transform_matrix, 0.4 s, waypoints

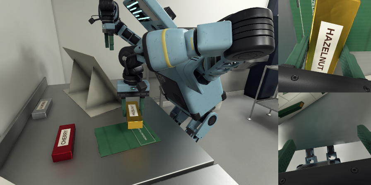R 406 -147 271, 0 0 -100, 0 -100 0, 110. L 420 281 76, 0 0 -100, 97 -24 0, 52. Base. Camera 596 773 371, -35 -86 -38, -93 37 1
right matrix: 1.000 0.000 -0.001 0.406 0.000 -1.000 -0.001 -0.147 -0.001 0.001 -1.000 0.271; gripper: 0.110
left matrix: 0.242 0.970 0.000 0.420 0.970 -0.242 -0.002 0.281 -0.002 0.000 -1.000 0.076; gripper: 0.052
base: 0.000 0.000 0.000

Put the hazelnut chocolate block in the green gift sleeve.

right matrix: 1.000 0.000 0.000 0.406 0.000 -1.000 0.000 -0.147 0.000 0.000 -1.000 0.271
left matrix: 0.002 1.000 -0.001 0.426 1.000 -0.002 -0.011 0.249 -0.011 -0.001 -1.000 0.065; gripper: 0.050
